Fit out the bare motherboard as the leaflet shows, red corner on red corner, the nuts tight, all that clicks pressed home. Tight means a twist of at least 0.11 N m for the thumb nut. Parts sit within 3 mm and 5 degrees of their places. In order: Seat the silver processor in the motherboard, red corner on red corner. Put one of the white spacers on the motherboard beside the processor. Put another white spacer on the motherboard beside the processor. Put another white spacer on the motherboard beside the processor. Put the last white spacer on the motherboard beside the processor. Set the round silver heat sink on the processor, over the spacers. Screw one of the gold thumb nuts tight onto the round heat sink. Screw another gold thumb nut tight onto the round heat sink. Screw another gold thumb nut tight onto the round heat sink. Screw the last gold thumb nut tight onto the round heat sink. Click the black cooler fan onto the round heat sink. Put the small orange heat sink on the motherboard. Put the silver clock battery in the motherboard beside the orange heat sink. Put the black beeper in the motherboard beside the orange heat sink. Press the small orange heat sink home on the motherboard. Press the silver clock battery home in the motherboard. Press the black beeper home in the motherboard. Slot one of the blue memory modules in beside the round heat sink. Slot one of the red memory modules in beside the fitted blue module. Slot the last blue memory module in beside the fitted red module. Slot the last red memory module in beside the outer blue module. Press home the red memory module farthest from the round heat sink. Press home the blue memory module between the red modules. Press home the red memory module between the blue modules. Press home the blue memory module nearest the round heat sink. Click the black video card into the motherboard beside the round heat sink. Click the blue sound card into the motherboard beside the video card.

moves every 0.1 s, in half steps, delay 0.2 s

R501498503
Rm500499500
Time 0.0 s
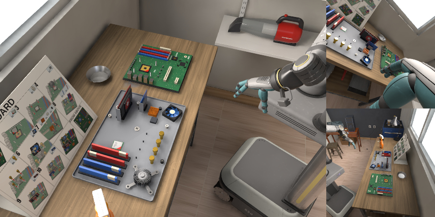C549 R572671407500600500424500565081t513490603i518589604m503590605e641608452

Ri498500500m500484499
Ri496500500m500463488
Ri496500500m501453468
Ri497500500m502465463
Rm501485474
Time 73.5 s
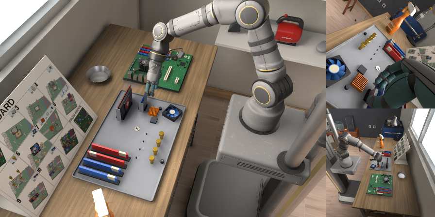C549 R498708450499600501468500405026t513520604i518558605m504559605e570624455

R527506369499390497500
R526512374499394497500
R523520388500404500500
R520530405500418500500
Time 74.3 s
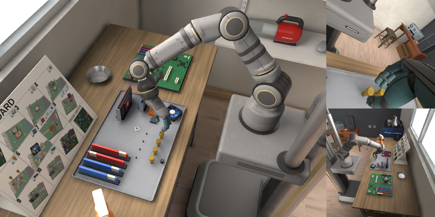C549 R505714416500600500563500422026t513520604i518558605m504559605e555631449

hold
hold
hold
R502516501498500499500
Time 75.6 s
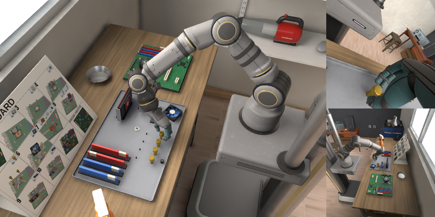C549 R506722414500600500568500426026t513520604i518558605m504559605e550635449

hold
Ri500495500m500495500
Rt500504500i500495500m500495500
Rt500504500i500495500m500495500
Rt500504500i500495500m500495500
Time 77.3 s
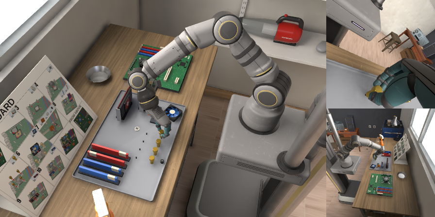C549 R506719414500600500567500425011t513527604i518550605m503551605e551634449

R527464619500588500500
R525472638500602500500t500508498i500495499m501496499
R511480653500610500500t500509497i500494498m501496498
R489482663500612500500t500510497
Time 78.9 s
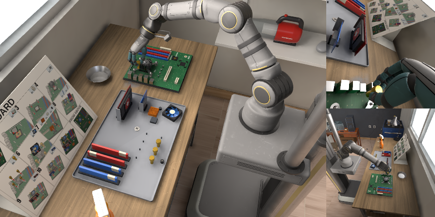C549 R480709494500600499416500446011t513527604i518549605m504551605e562637467

hold
R496504502
hold
hold
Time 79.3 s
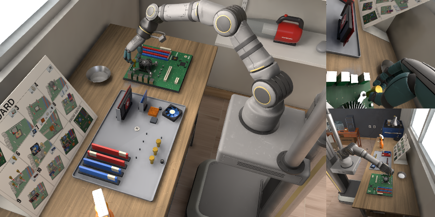C549 R476712498500600500411500454011t513527604i518549605m504551605e559642469

hold
R501500498500500504500
R502504497499500506500
R502506497
R502510497
R501514498
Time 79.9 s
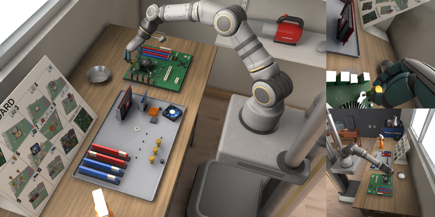C549 R476712498498600500411499454011t513527604i518549605m504551605e559641469

R501516498
R500512500
Rt502510497
hold
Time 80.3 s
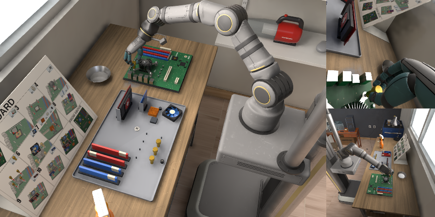C549 R476714497497600499411497454011t513527604i518549605m504551605e560641470

hold
R499500502502500497500t501506498i499496499m500497499
R493498503501500494500t500502500i500499500m500499500
R478498501t499500500i500501500m500501500
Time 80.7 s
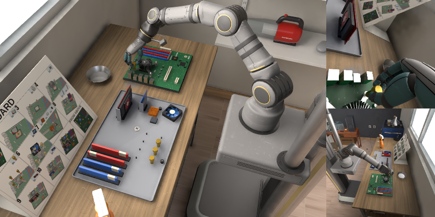C549 R476715497497600499411497454011t514527604i518550605m504551605e560642470

R465496496t499499500m500501500
R474496482t499499500i500502500m500503500
R492498467t498502499i500503500m500503500
R518498466t497505498i500504500m500503500
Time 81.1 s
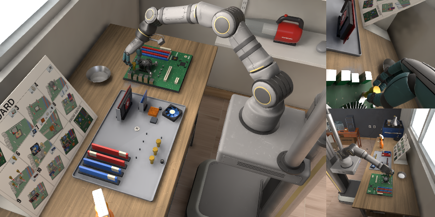C549 R475715497500600500411500454017t515521605i518550605m504552605e557644470

R540498475t499509498
R548498501t500509498i500501500
R545500529i500502500m500501500
R520500552t500500501m500501500
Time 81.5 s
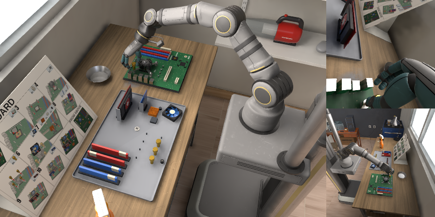C549 R475714493500600500411500454022t513520604i518554605m504555605e559640468

R495500560t500499501
R469502556
R453502540m499492498
R450502510i498495499m499493498
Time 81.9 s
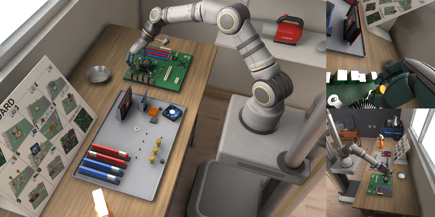C549 R479714498500600500412499453025t513523604i518556605m504564607e561640470

R457502474i498494499m500499499
R478498447i499499500
R505498440
R532498449m500501501
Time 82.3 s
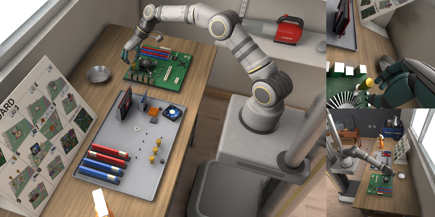C549 R473714501500600500411500454021t513522605i518556605m503555605e556648471

R549500464t506503500
R555498491t511506500
R546498525t508507499
R520500552t502502500
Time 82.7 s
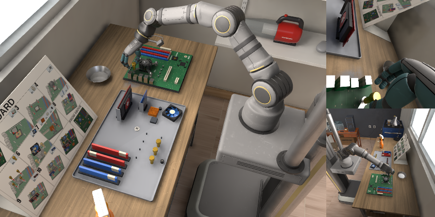C549 R475714494500600500411500454027t508517605i517556605m504557605e559641468

R495500560t499500500
R470502554
R454502538m499492498
R450502510m500494498
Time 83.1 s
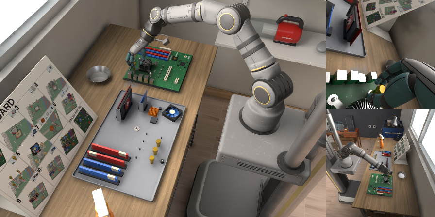C549 R479714498500600500412499453025t514523604i517557605m504564607e561641470

R456500476i500494499m500498499
R479498450i500498500m500501500
R505500440i501500500m500501500
R532500449i500501500e527440474
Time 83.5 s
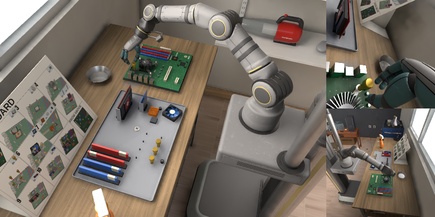C549 R473714501500600500411500454021t513523604i517556605m503555605e556648471

R550500462
R555500491t511506500
R546498525t508507500
R522500553t502502500
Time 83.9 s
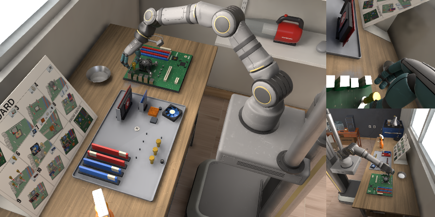C549 R474714495500600500411500454028t504516604i518556605m503556605e558641468

R495500560t499500500
R470500554
R454502538t499499500m499492498
R450500510i499495499m500494499
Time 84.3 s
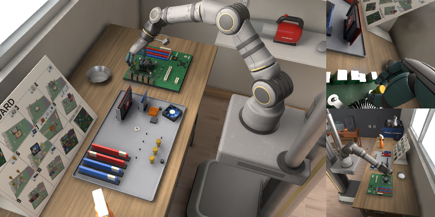C549 R479714498500600500412499453025t514523605i518557605m504564607e560640469

R456500476i499494499m500499500
R479498450i500498500
R505500440
R532500449i500501500
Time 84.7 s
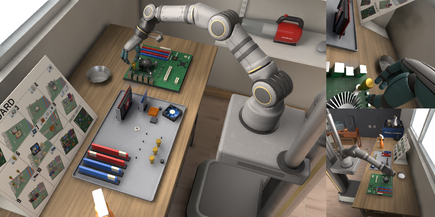C549 R474714502500600500411500454022t513522604i518557605m503556605e555647471

R550500462
R555500491t511506500
R546498525t507507499
R520500552t501502500
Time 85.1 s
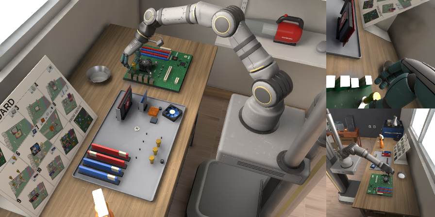C549 R474714495500600500411500454028t505516604i518556605m503556605e558641468

R495500560
R469500556
R453502540m499492498
R451502508i499494499m500494499
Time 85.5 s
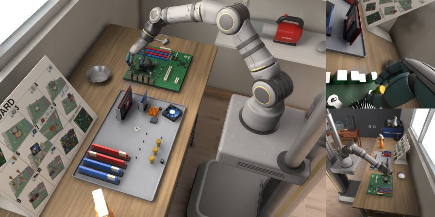C549 R479714497500600500412499453025t514522604i518557605m504563607e560640470

R457500474m500499500
R480498448i500499500
R505498440
R532498449m500501500
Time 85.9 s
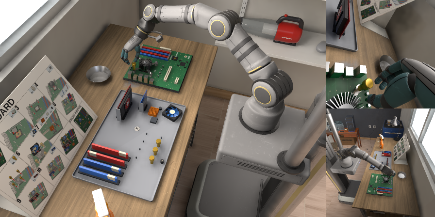C549 R474714502500600499411500454021t513522605i518557605m503555605e555647471

R549500464
R555500491t511506500
R546498525t507506499
R522500553t502502500
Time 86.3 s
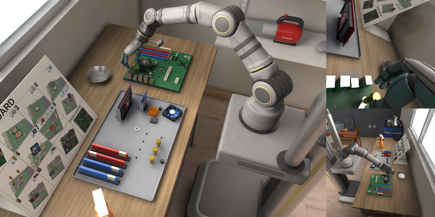C549 R474714495500600500411500454028t505516605i518557605m503556605e558641468

R497500559t499500500
R489500554m500496499
Rm500491498
Ri499495499m500492498
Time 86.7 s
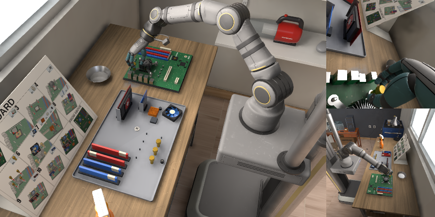C549 R479714497500600500412499453025t514522605i518557605m504564607e561640470

Ri498490498m500497499
Ri498487498m500501500
Ri499485498
Ri500484497
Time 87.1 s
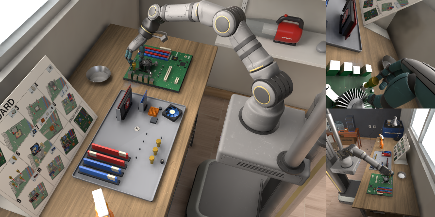C549 R478714502500600500411499453026t513522604i518566606m504555605e559644471

Ri500483497
Ri500483496
Ri500482496
Ri500482495
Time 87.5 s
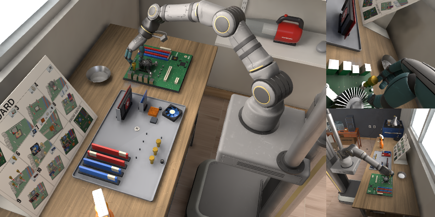C549 R478714502499600500411499454025t513522604i517563606m504556605e559644471

Ri501481495
Ri501482495
R498500499
R478500498
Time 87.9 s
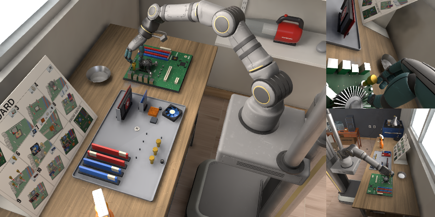C549 R478714503499600500411500454023t513522604i516558605m504556605e559644471

R458498492i501496499
R453500477i501508503
R465500458i500512504
R490500443i500512503
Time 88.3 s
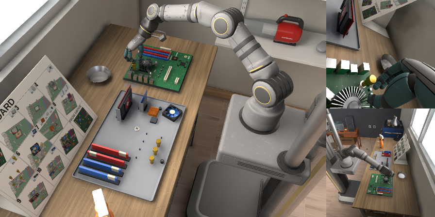C549 R476714503500600500411500454015t513522604i517543601m504556605e557646472

R518498443
R541498455
R553498473t508504500
R551500505t510508500
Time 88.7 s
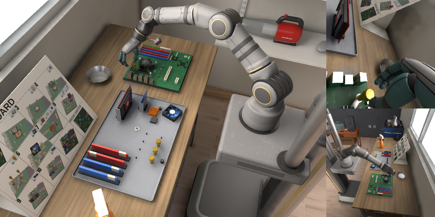C549 R472714497500600500411500454025t506518604i518555605m504556605e556644469

R536500538t504504499
R510500557t500501500
R484500558
R462502552
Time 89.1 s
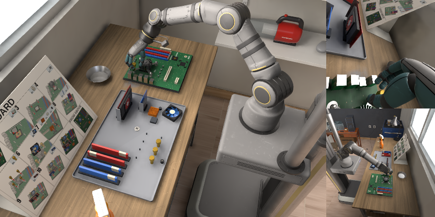C549 R479714495500600500411500454022t514523604i518556605m504557605e561639469

R453502528m499492498
R452502495i499494499
R464500462m500499500
R487498443i500499500m500501501
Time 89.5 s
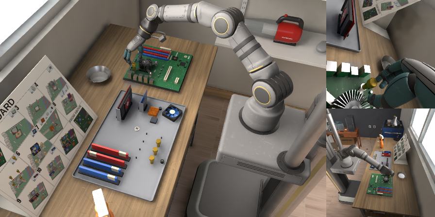C549 R476714502500600500411500454023t513522605i518559605m504557605e557646472

R516498442
R541498455
R553498473t508504500
R552498503t511508500
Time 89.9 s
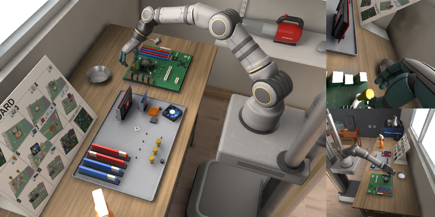C549 R472714497500600500411500454025t506519604i518556605m503556605e556644469

R536500538t504504499
R510500557t500501500
R484500558
R463502550t499499500m500494498
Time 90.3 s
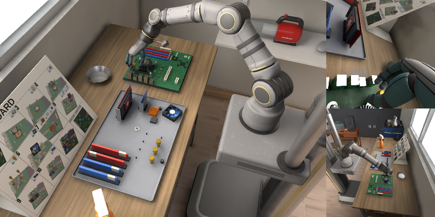C549 R479714495500600500411500454022t514523604i518556605m503557606e561639469

R451502527m500492498
R451502496i498494499m500497499
R464500462m500500499
R489498444i500499500m500501500
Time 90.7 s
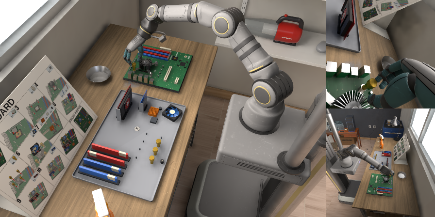C549 R476714502500600500411500453023t513522604i518559606m503556605e557646472

R518498443
R541498455i500501500
R555500474t508504500
R552498503t511508500
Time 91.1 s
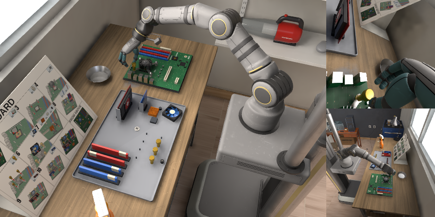C549 R472714497500600500411500454025t506518604i518556605m503556605e556644469

R536500538t504504500
R510500557t500501500
R484500558
R462502552
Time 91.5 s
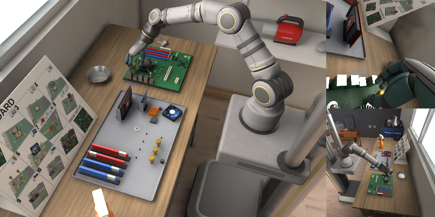C549 R480714495500600500411500454022t514522604i517557605m503557605e561639469

R451502527m500492498
R452502495i499493499
R464500462m500499500
R489498444i500499500m500501500
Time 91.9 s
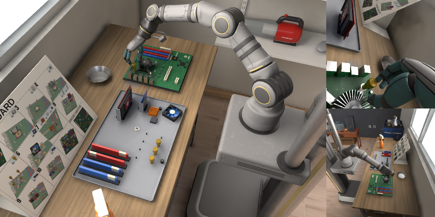C549 R476714502500600500411500453023t513522604i518559605m503557605e557646472

R518498443e517448471
R541498455
R553498473t508504500
R552498503t511508500
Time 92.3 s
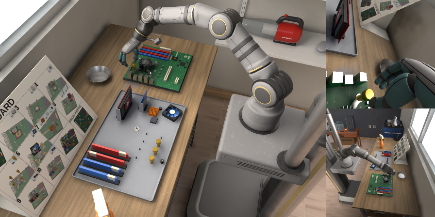C549 R472714497500600500411500454025t506519604i517556605m504556605e556644469

R536500538t504504499
R510500557t500501500
R484500558m500499500
R462502552
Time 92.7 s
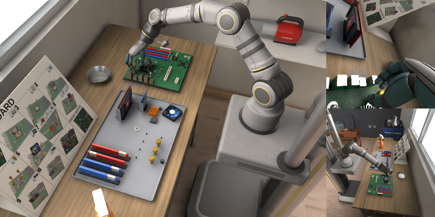C549 R480714495500600500411500454022t514523604i518556605m504557605e561639468

R450502529m499492498
R450502498
R468500472m500499500
R502502469
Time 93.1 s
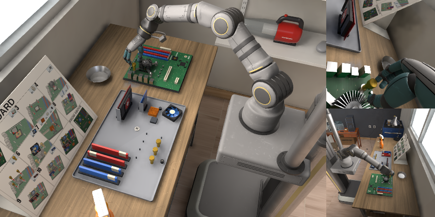C549 R476714502500600500411500453023t513522604i518559606m504557605e557646471

R527504479m500501501
R530504488
Rt502500500
hold
